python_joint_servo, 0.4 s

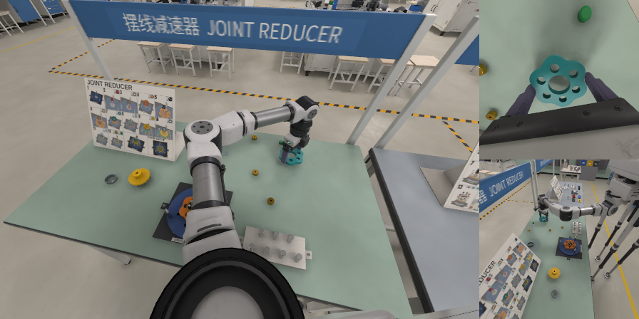R joints -10 88 94 83 92 86 72, 740 -308 851, 1 -1 -100, 57 -82 1, 95. Torso joints 630. Base. Head -9 49. Camera 247 -12 1419, 65 -10 -75, -15 -99 0
arm.servo_j([-0.175, 1.544, 1.634, 1.452, 1.598, 1.492, 1.256])
arm.gripper.move(0.095)
torso.move(0.630)
base.move(0.000, 0.000, 0.000)
head.move(-0.149, 0.849)

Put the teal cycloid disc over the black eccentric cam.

arm.servo_j([-0.460, 1.565, 1.618, 1.780, 1.574, 1.520, 1.319])
arm.gripper.move(0.085)
torso.move(0.632)
